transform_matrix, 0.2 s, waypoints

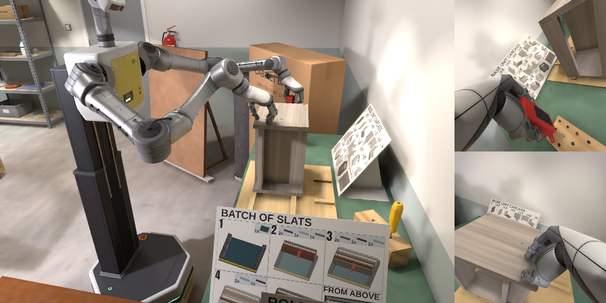R 682 -70 1077, 4 36 -93, 100 -3 3, 24, tips 15 31 134, 24 70 136, 7 71 135, -11 72 131. L 786 405 958, 7 0 -100, -82 57 -6, 35, tips 12 -10 136, 25 -61 136, 4 -63 138, -12 -53 132. Base. Camera 807 -1200 1509, -20 87 -45, 98 21 -3
right matrix: 0.013 0.999 0.039 0.682 0.934 -0.026 0.356 -0.070 0.357 0.032 -0.934 1.077; gripper: 0.024; thumb: 0.015 0.031 0.134; index: 0.024 0.070 0.136; middle: 0.007 0.071 0.135; ring: -0.011 0.072 0.131
left matrix: -0.568 -0.820 0.069 0.786 -0.822 0.570 0.000 0.405 -0.040 -0.057 -0.998 0.958; gripper: 0.035; thumb: 0.012 -0.010 0.136; index: 0.025 -0.061 0.136; middle: 0.004 -0.063 0.138; ring: -0.012 -0.053 0.132
base: 0.000 0.000 0.000

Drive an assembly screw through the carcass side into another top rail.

right matrix: 0.025 1.000 0.006 0.683 0.928 -0.025 0.371 -0.069 0.371 -0.003 -0.929 1.061; gripper: 0.023; thumb: 0.016 0.030 0.134; middle: 0.007 0.070 0.135; ring: -0.013 0.085 0.135
left matrix: -0.556 -0.828 0.073 0.788 -0.830 0.558 0.001 0.405 -0.042 -0.060 -0.997 0.954; gripper: 0.021; thumb: 0.011 -0.058 0.126; index: 0.019 -0.030 0.118; middle: 0.006 -0.043 0.127
base: -0.001 0.000 0.000
